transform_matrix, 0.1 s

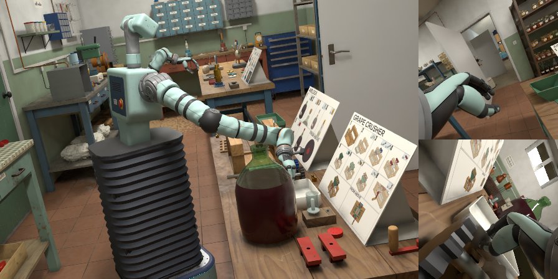R 303 -722 781, -29 -20 -94, -41 -86 31, 0, tips 12 29 104, 19 39 105, 6 40 104. L 489 323 1122, 31 -40 -86, -92 8 -37, 19, tips 13 -23 105, 20 -55 105, 5 -55 105. Base. Camera -560 -1910 1409, 42 87 -27, 87 -47 -15
right matrix: 0.865 -0.411 -0.289 0.303 -0.474 -0.858 -0.198 -0.722 -0.167 0.308 -0.937 0.781; gripper: 0.000; thumb: 0.012 0.029 0.104; index: 0.019 0.039 0.105; middle: 0.006 0.040 0.104
left matrix: -0.219 -0.925 0.311 0.489 -0.911 0.081 -0.404 0.323 0.348 -0.372 -0.860 1.122; gripper: 0.019; thumb: 0.013 -0.023 0.105; index: 0.020 -0.055 0.105; middle: 0.005 -0.055 0.105
base: 0.000 0.000 0.000

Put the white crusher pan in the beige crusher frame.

right matrix: 0.865 -0.409 -0.291 0.303 -0.473 -0.857 -0.203 -0.723 -0.166 0.313 -0.935 0.792; thumb: 0.015 0.050 0.095; index: 0.016 0.029 0.100; middle: 0.004 0.033 0.100
left matrix: -0.220 -0.925 0.311 0.489 -0.911 0.080 -0.405 0.323 0.350 -0.372 -0.860 1.122; index: 0.020 -0.055 0.106
